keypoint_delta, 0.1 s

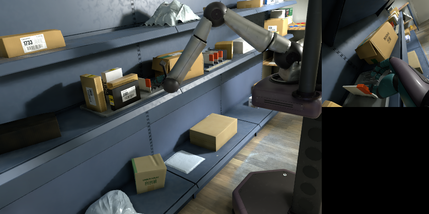R -63 390 1307, -71 26 66, 68 -1 74, 19, tips 15 29 125, 24 64 125, 6 63 125, -10 40 66, -22 39 60. Base. Camera 1258, -4 39 92, 99 10 0

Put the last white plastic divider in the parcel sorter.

R485499489497502495503503502t500500500i500500500m500500500r500500500l500500499
